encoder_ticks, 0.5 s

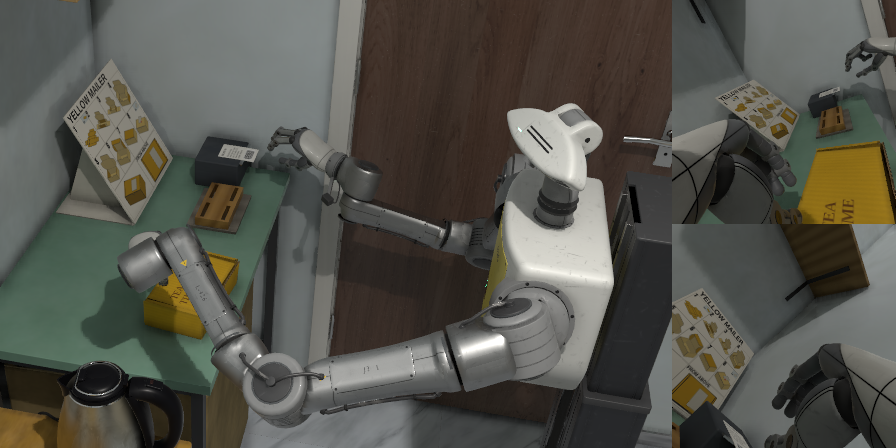R joints 0 34 4 105 -39 -32 59, 631 -551 139, 72 -45 -53, 54 -10 83, 26, tips 15 29 135, 25 71 135, 7 72 135, -11 43 71. L joints 65 25 -42 73 87 -56 -16, 760 -51 137, -4 -37 -93, -45 84 -31, 22, tips 15 -32 134, 25 -70 135, 7 -70 135, -11 -44 71. Torso joints 617. Base. Camera 273 1370 1347, 9 -81 -58, -98 -16 8
2050,2439,2092,3247,1607,1686,2722,26,15,29,135,25,71,135,7,72,135,-11,43,71,2784,2334,1570,2880,3035,1415,1861,22,15,-32,134,25,-70,135,7,-70,135,-11,-44,71,617,0,0,2048

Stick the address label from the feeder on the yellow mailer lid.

2236,2129,2519,2970,1350,2200,2565,26,15,29,134,25,72,135,7,72,136,-11,44,71,2784,2335,1569,2882,3033,1415,1865,22,15,-32,134,26,-70,136,7,-70,136,-11,-44,72,617,0,0,2048
